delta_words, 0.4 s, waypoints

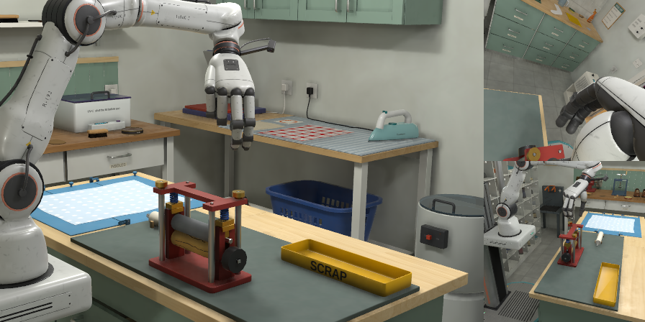R -3 308 1668, -1 100 0, 14 0 -99, 52, tips 21 30 177, 34 103 178, 9 103 178, -14 57 94, -30 55 85. Base. Camera 660, 0 21 98, 100 -1 0

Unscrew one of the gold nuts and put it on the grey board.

R down 81 near 1 cw 11 close 1t500500500i500500500m500500500r500500500l500500500
